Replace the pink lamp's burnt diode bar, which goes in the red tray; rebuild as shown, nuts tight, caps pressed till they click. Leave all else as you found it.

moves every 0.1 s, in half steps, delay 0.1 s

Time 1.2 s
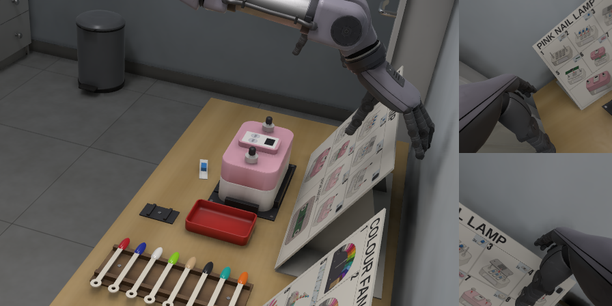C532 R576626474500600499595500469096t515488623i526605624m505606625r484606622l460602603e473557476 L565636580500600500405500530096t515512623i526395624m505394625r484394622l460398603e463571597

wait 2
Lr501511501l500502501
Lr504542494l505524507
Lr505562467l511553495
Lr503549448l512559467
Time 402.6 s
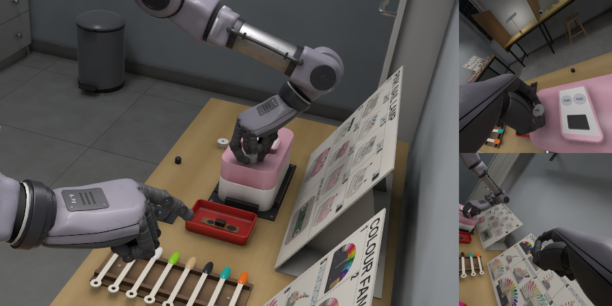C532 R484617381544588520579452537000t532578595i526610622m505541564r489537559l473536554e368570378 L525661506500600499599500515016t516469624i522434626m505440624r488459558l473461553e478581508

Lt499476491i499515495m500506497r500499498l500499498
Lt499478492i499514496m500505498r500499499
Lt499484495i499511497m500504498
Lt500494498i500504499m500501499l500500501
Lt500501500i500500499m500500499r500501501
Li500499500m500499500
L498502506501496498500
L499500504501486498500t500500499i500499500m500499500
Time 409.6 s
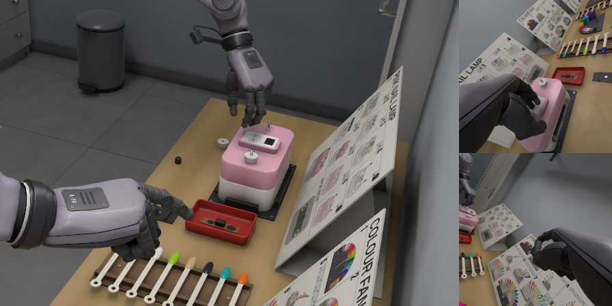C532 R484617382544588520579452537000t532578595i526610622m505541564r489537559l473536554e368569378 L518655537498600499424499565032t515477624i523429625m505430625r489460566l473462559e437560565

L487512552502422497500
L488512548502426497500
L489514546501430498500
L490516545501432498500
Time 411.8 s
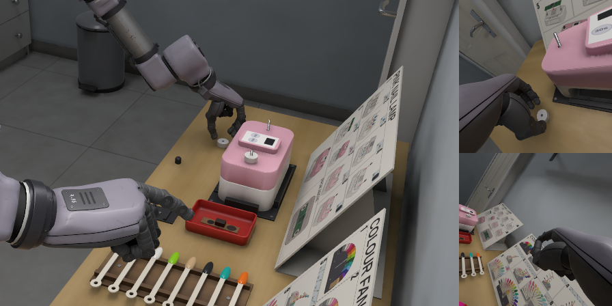C532 R484617382544588520579452537000t532578595i526610622m505541564r489537559l473536554e368570378 L512680559500600500411500454032t515477624i523429625m505430625r489460566l473462559e434576542

L501526498500500497500
L498526499498500499500
L497518500
hold
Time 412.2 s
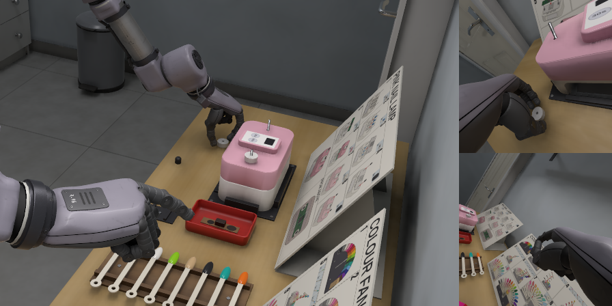C532 R484617382544588520579452537000t532578595i526610622m505541564r489537559l473536554e368570378 L512686559500600500411500454032t515477624i523429625m505430625r489460566l473462559e439577542

hold
hold
Lt500497500i500504500m500503500
Lt500495500i499505500m500505500
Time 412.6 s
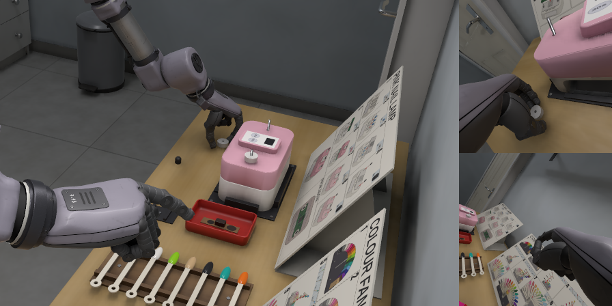C532 R484617382544588520579452537000t532578595i526610622m505541564r489537559l473536554e368570378 L512686559500600499411500454031t515476624i523430626m505431625r489460566l473462559e439577542

Li499506500
Lt500496500i499506500m500505500
Lt500497500m500505500
Lt500496499i500503499m500502499
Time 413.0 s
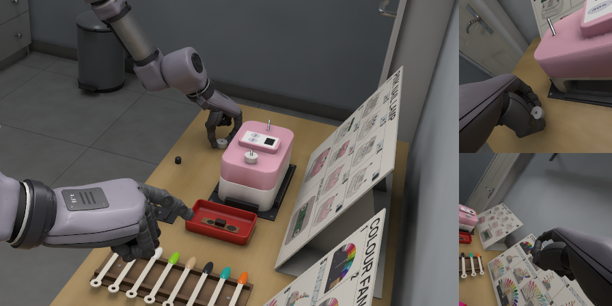C532 R484617382544588520579452537000t532578595i526610622m505541564r489537559l473536554e368570378 L512686559500600499411500454021t515473624i522437626m505436626r489460566l473462559e439577542

Lt501484495i499507497m500506497r500500498l500500498
Lt502474491i499511496m500510495r500500497
Lt503473490i499513496m500512495r500500497l500500497
Li499514495m500513494r500500497
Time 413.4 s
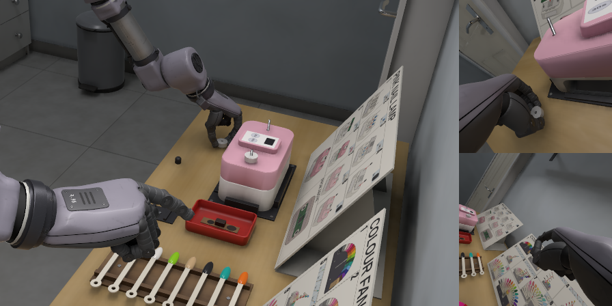C532 R484617382544588520579452537000t532578595i526610622m505541564r489537559l473536554e368570378 L512686559500600499411500454018t515470624i522437625m505436625r489460563l473462557e439577542

Lr500500497l500500498
Lr500500497l500500498
Lr500500497l500500498
L502492501
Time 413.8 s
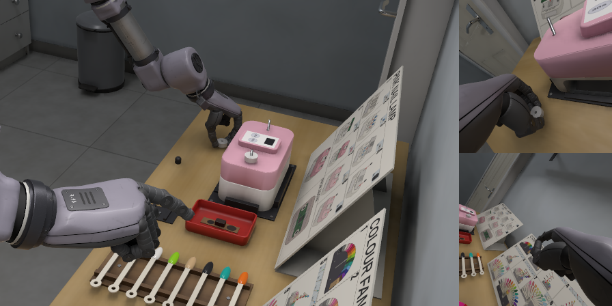C532 R484617382544588520579452537000t532578595i526610622m505541564r489537559l473536554e368570378 L512686559500600499411500454018t515470624i522437625m505436625r489460559l473462554e439577542

L502482501t504474490r500499498l500499498
L504466498501496498500
L505448496503492500500
L510430490502486501500r500499498l500499498
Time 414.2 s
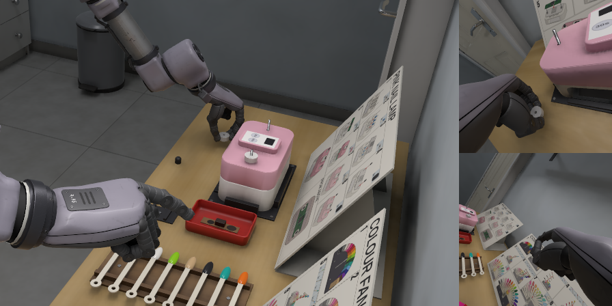C532 R484617382544588520579452537000t532578595i526610622m505541564r489537559l473536554e368570378 L513679559501600500413501451018t515470624i522437625m505436625r488459557l473461553e433576543

L517414483499478502500
L527406475500468500500
L539408466502456501500
L549414459502442501500
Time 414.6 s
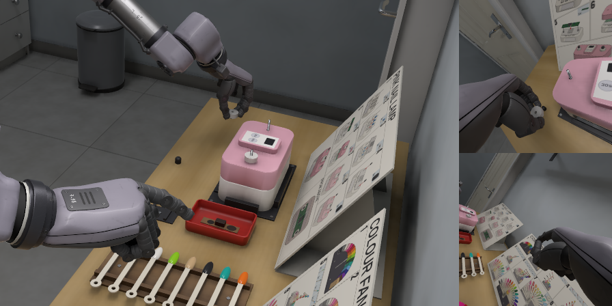C532 R484617382544588520579452537000t532578595i526610622m505541564r489537559l473536554e368570378 L520657553500600500430500428018t515470624i522437625m505436625r488458556l472461551e428573545

L559424451500432500500
L559436451500432500500
L555444453502438501500
L545460464502448501500
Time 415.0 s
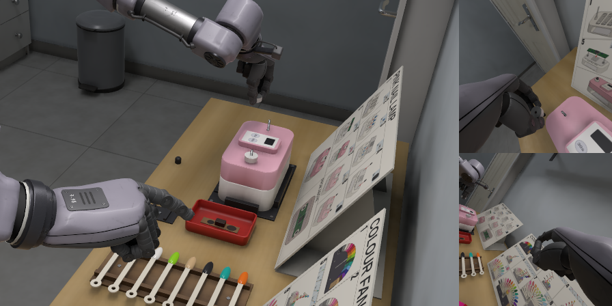C532 R484617382544588520579452537000t532578595i526610622m505541564r489537559l473536554e368570378 L530645544500600499466499406018t515470624i522437625m505436625r488458556l472461551e441581532

L534482473502460501500
L522502483502474501500
L510516493502486501500
L504518498
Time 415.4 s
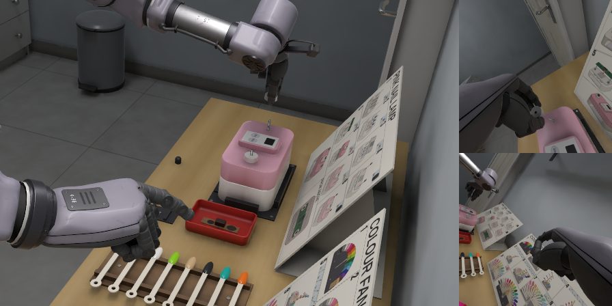C532 R484617382544588520579452537000t532578595i526610622m505541564r489537559l473536554e368570378 L535645539500600499486499401018t515470624i522437625m505436625r488458556l472461551e451584524

L503514500
L502508501501500498500
L500504500
hold
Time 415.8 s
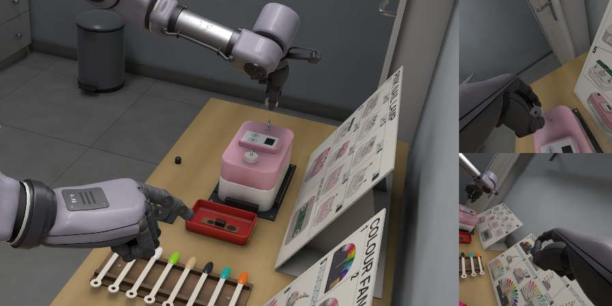C532 R484617382544588520579452537000t532578595i526610622m505541564r489537559l473536554e368570378 L535647539500600500487500401018t515470624i522437625m505436625r488458556l472461551e451584523

hold
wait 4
L502504501
L503510502
L503518502
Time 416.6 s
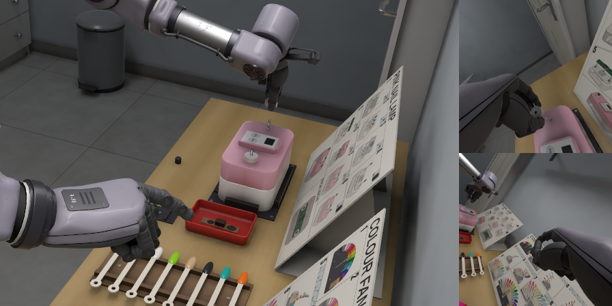C532 R484617382544588520579452537000t532578595i526610622m505541564r489537559l473536554e368570378 L536648539500600500487500401018t515470624i522437625m505436625r488458556l472461551e452584522

L500524500
L498524499
L500522500
L502516501
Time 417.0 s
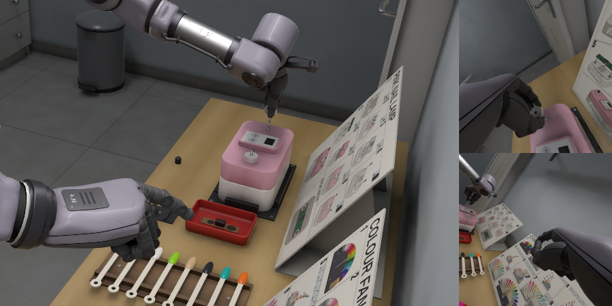C532 R484617382544588520579452537000t532578595i526610622m505541564r489537559l473536554e368570378 L536653540500600500487500401018t515470624i522437625m505436625r488458556l472461551e453584521

L500512500
L498510499
L500508500t505474490m500513495r500499500l500499500
L500508500
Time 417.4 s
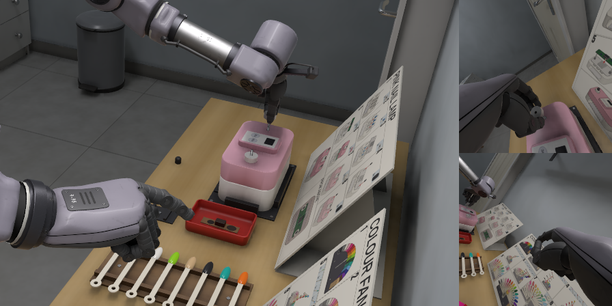C532 R484617382544588520579452537000t532578595i526610622m505541564r489537559l473536554e368570378 L536655540500600500487500401018t515470624i522437625m505436625r488458556l472460551e453584520

L500508500
hold
hold
hold
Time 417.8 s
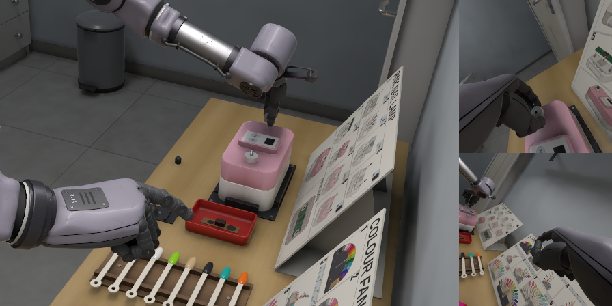C532 R484617382544588520579452537000t532578595i526610622m505541564r489537559l473536554e368570378 L536656540500600500487500401018t516470624i522437625m505437625r488457556l472460551e454584520

L500502500500490500500
L499502502500476500500
L500504500500454500500
L500506500500434500500
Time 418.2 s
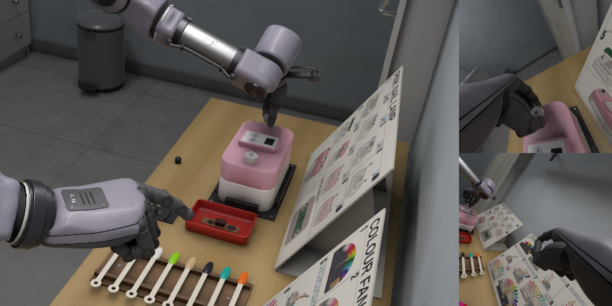C532 R484617382544588520579452537000t532578595i526610622m505541564r489537559l473536554e368570378 L535657540500600500506500400018t517470624i522437625m505437625r488457556l472460551e458584518

L500506500499418502500
L499506502499408502500
L499506502500408503500t502474490m500512495
L498506503500418503500
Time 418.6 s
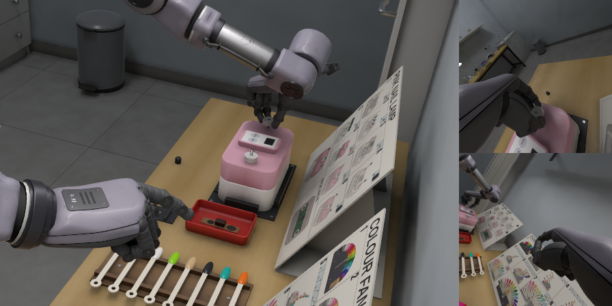C532 R484617382544588520579452537000t532578595i526610622m505541564r489537559l473536554e368570378 L535659540501600500565499424018t517470624i522437625m505437625r488457556l472460551e476581515

L498504503500434500500
L499504502500454500500
L498508499499476502500
L498510499499494502500
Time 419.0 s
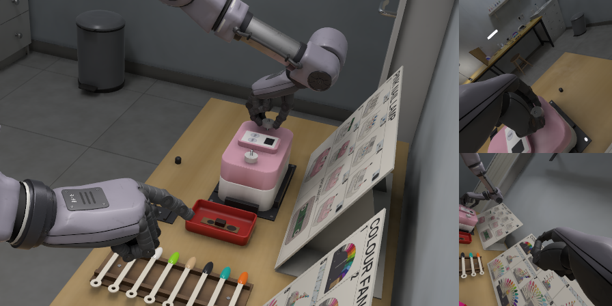C532 R484617382544588520579452537000t532578595i526610622m505541564r489537559l473536554e367570378 L535660540500600500588500452018t516470624i522437625m505437625r488457556l472460551e485577516

L500506500500516500500
L500502500500536500500
L500502500500562500500
L501502498500584500500
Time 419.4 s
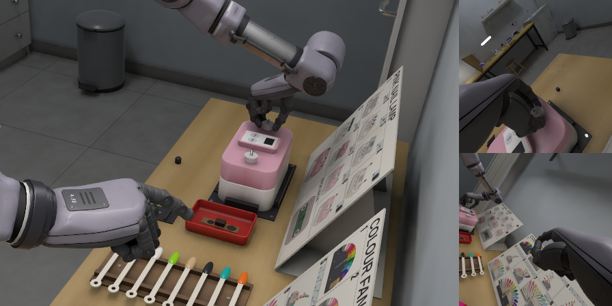C532 R484617382544588520579452537000t532578595i526610622m505541564r489537559l473536554e368570378 L535661540500600500566500425018t516470624i522437625m505437625r488457556l472460551e479580515

L500502497500598500500
L501502498500604500500
L500502497501606498500
L500502497500606497500
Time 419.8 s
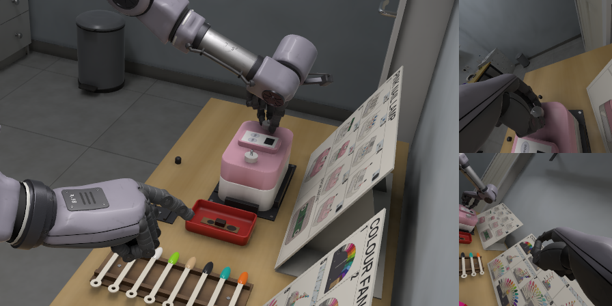C532 R484617382544588520579452537000t532578595i526610622m505541564r489537559l473536554e368570378 L535661540499600500495500400018t516470624i522437625m505437625r488457556l472460551e460584517

L498502499500608497500
L498502499498606499500
L498502499498608499500t501474490
L500502497498608499500
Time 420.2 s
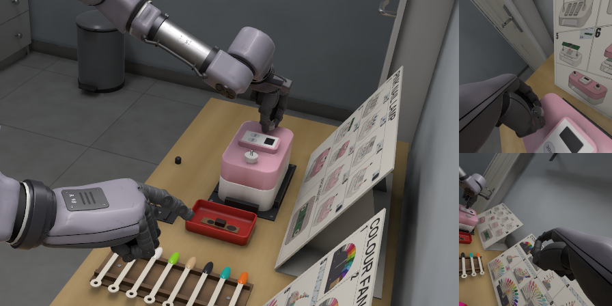C532 R484617382544588520579452537000t532578595i526610622m505541564r489537559l473536554e368569378 L535661539499600500432499427018t516470624i522437625m505437625r488457556l472460551e443583528

L497502498498606499500
L497502498498602499500
L498500499497592498500
L497502500497584498500
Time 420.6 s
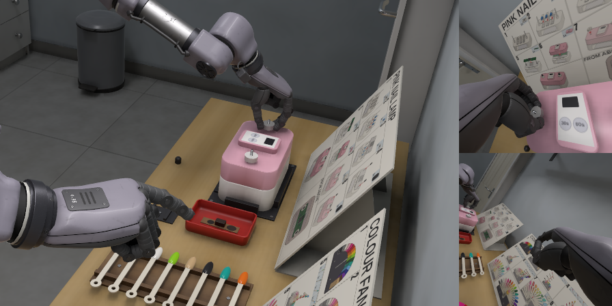C532 R484617382544588520579452537000t532578595i526610622m505541564r489537559l473536554e368570378 L535661539500600500400500500018t514470624i522438625m505436625r488457556l472460551e438577542

L497502500498578499500
L497502500500578500500
L497502500499576502500t504474490i499513496
L497502500499578502500
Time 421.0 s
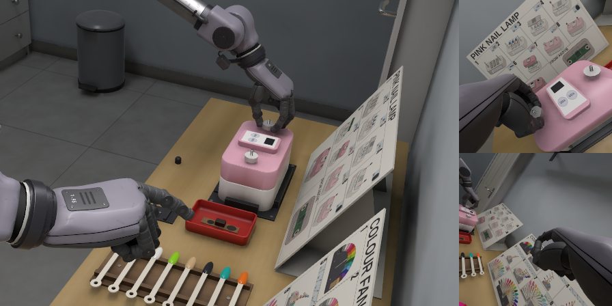C532 R484617382544588520579452537000t532578595i526610622m505541564r489537559l473536554e368570378 L535661539500600501412500548018t514470624i522438625m505436625r488457556l472460551e445571553

L497502500499584502500
L498502499497590500500
L498502499496596502500
L500500500498602503500
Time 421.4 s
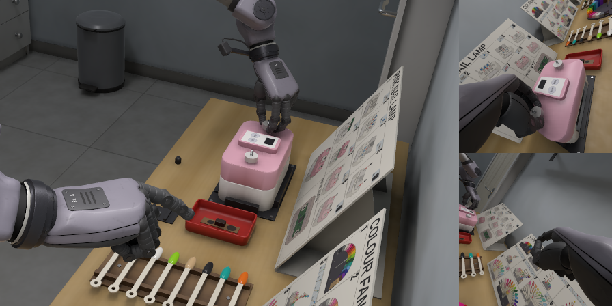C532 R484617382544588520579452537000t532578595i526610622m505541564r489537559l473536554e368570378 L534661539501600501460500592018t514470624i522438625m505436625r488457556l472460551e460568556

L500502500499608502500
L498502499499610502500
L498502499500608503500
L498502499500606503500
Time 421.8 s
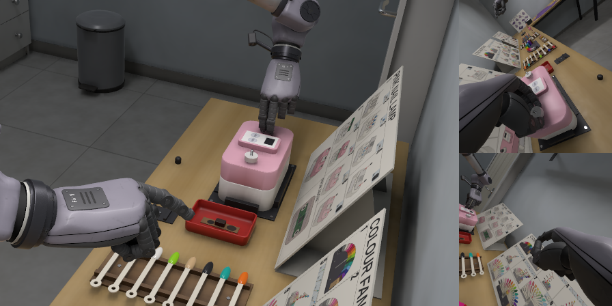C532 R484617382544588520579452537000t532578595i526610622m505541564r489537559l473536554e367570378 L535661540501600500547500588018t515470624i522437625m505436625r488457556l472460551e482570542

L498500499500604503500
L498500499500594503500
L500502497502576501500
L500500497502552501500
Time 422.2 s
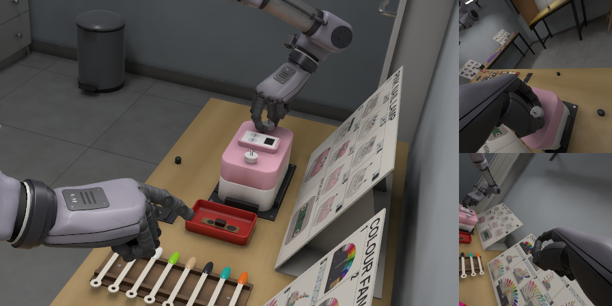C532 R484617382544588520579452537000t532578595i526610622m505541564r489537559l473536554e368570378 L535661540501600499590500544018t515470624i522437625m505437625r488457556l472460551e496568527

L498500499502530501500
hold
Lt504474490
hold
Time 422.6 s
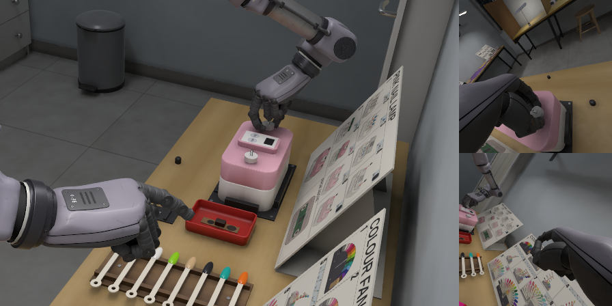C532 R484617382544588520579452537000t532578595i526610622m505541564r489537559l473536554e368570378 L535661540500600499593500537018t515470624i522437625m505437625r488457556l472460551e497568524

Lt503478493i499511497m500510496
L501502498t501492498i500504499m500504499
Lt499500500i500499500m500499500
L502502497500498500500t500501500
L501502498500496500500
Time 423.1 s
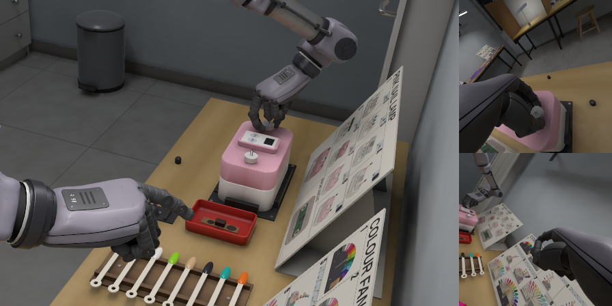C532 R484617382544588520579452537000t532578595i526610622m505541564r489537559l473536554e368570378 L535661540500600499593500537022t515472624i522435626m505435625r488457556l472460551e498568524

L501500498500484500500t500501500i500499500m500499500
L502500501500466500500t500502500i500498500m500497500
L499500502500440500500t500506500i501493500m500494500r500501502l500501502
L499500502500418500500t500505500i501493499r500502506l501502505
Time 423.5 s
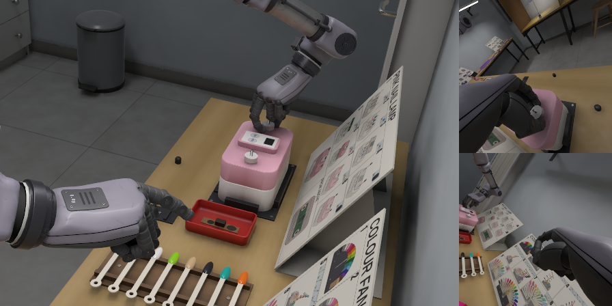C532 R484617382544588520579452537000t532578595i526610622m505541564r489537559l473536554e368570378 L535661540500600500580500560028t515475624i522432626m505432625r488457556l472460551e496568528

L498500503500406500500t500503500r500503507l501502506
L499500502498398499500i500499500r500502506l500501505
L498500499498394499500r500500504l500501503
L496498499498394499500r500500503l500500502
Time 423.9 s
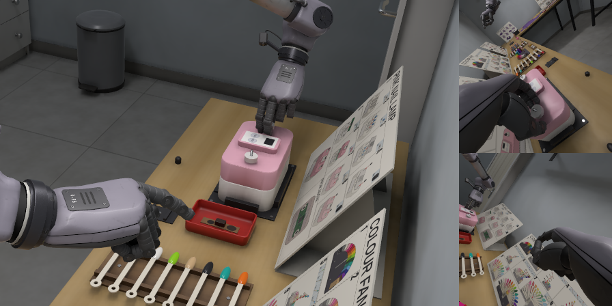C532 R484617382544588520579452537000t532578595i526610622m505541564r489537559l473536554e368569378 L535661540499600501508499600034t515478624i523428625m505429625r489460564l473462558e478570546

L497498498498394499500i500501500
L497500498498394496500l500500501
L498500499498400496500
L498500499500408497500
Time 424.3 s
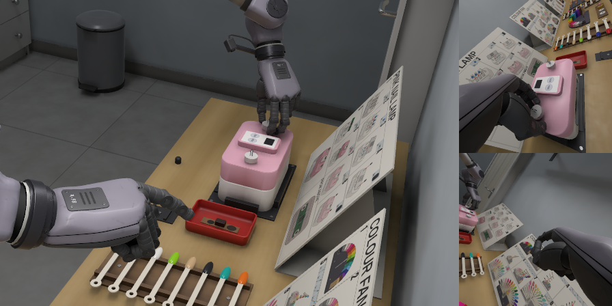C532 R484617382544588520579452537000t532578595i526610622m505541564r489537559l473536554e368569378 L534661540499600501444499583034t515478624i523429625m505429625r489460566l473462559e457568557

L500500497500412497500
L500500497500420497500
L500498497500422497500
L501498496501424498500
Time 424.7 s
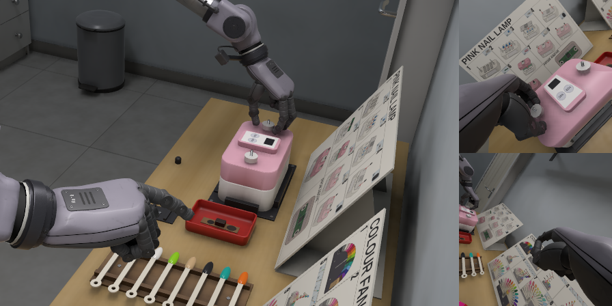C532 R484617382544588520579452537000t532578595i526610622m505541564r489537559l473536554e368570378 L534661540499600499406499535034t515478624i523429625m505429625r489460566l473462559e443572552

L501500496502424497500
L502500497502422497500
L502500497501416498500
L502500497503406500500
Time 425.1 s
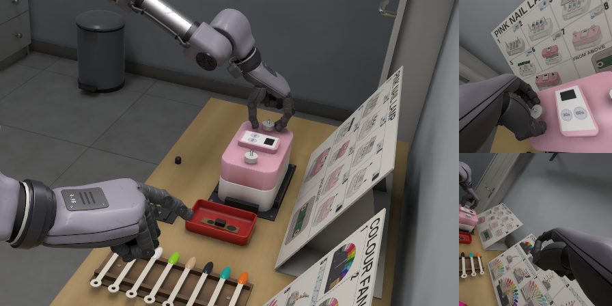C532 R484617382544588520579452537000t532578595i526610622m505541564r489537559l473536554e368570378 L534661539499600498406499467034t515478624i523429625m505429625r489460566l473462559e438578540

L502500497503398500500
L503498500503394500500
L503498500503394500500
L503498500504392501500
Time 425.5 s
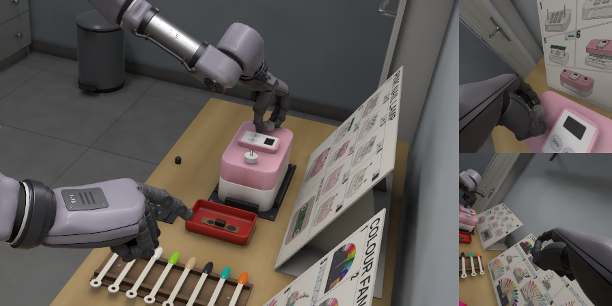C532 R484617382544588520579452537000t532578595i526610622m505541564r489537559l473536554e368570378 L535661539501600498457499410034t515478624i523429625m505429625r489460566l473462559e445583525

L503500500503394502500
L503498500502394501500
L503498500500392503500
L502498501500392503500
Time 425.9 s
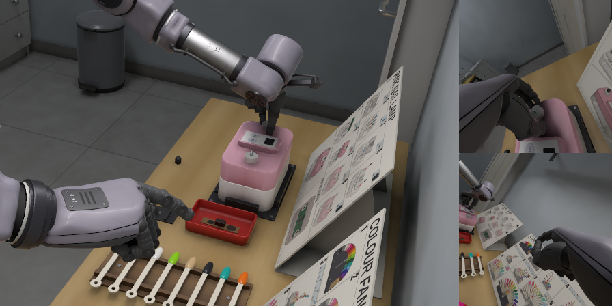C532 R484617382544588520579452537000t532578595i526610622m505541564r489537559l473536554e368570378 L535661539501600499525498403034t515478624i523429625m505429625r489460566l473462559e464584516

L503496502502398504500
L502496501502404504500
L500496500500424503500
L499498502499446502500
